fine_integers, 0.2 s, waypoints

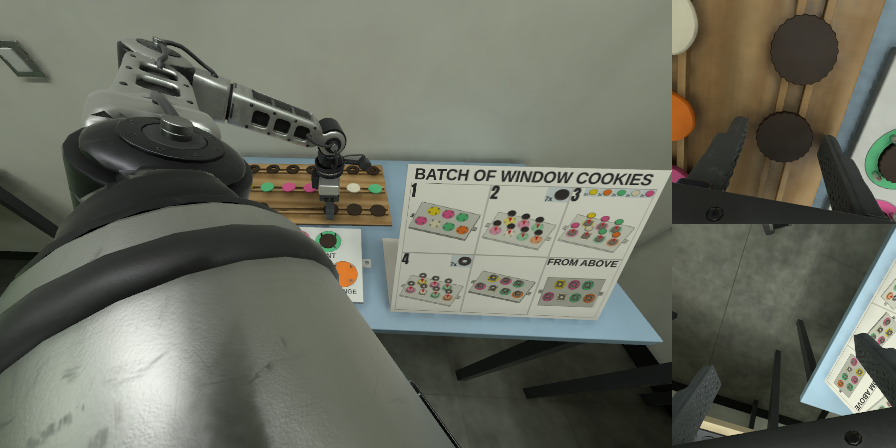R 305 -152 400, 0 0 -100, 0 100 0, 110. L 319 457 29, 0 0 -100, -58 -82 0, 57. Base. Head 57 50. Camera 82 65 499, 35 54 -77, 84 -54 0
30521,-15249,40026,-3,-31415,-2,11000,31911,45684,2857,29919,-9480,-52,5717,0,0,0,9955,8721

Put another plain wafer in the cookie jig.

30523,-15249,40025,-2,-31415,-1,11000,31895,45675,2872,29929,-9487,-41,3735,-13,-1,0,9941,8716
